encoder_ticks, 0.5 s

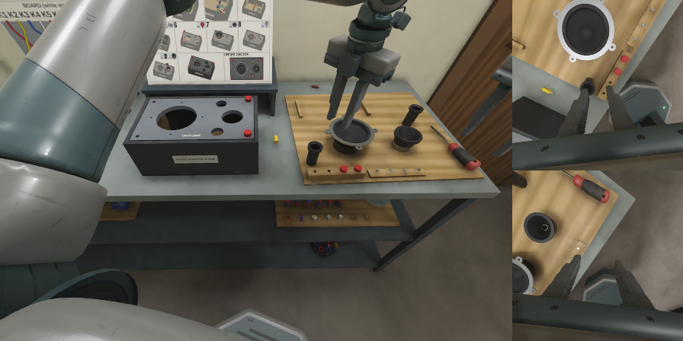R joints 117 43 -115 89 -70 85 85, 651 -320 979, 0 0 -100, -70 -72 0, 62. L joints 112 12 -105 85 113 -83 38, 621 -10 981, 0 0 -100, -51 -86 0, 32. Torso joints 602. Base. Camera 128 23 1323, 60 22 -77, 34 -94 0
3384,2542,742,3062,1246,3018,3011,62,3327,2180,856,3013,3332,1108,2479,32,602,0,0,2048

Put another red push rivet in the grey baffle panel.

3384,2542,741,3060,1246,3018,3010,62,3300,2156,849,3028,3308,1139,2516,32,602,0,0,2048
